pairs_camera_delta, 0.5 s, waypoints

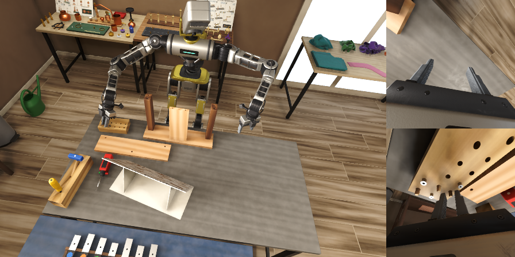R -561 -28 1376, -35 80 49, 74 56 -38, 20. L 320 7 1323, -8 62 78, 93 -23 28, 76. Base. Camera 1921, 8 -62 -78

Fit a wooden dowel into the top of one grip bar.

R: position x=+0 y=+0 z=+0 rotation rx=+0.4 ry=+0.1 rz=-0.1 grip=-20 | base forward=-1 left=+0 turn_left=+0.0
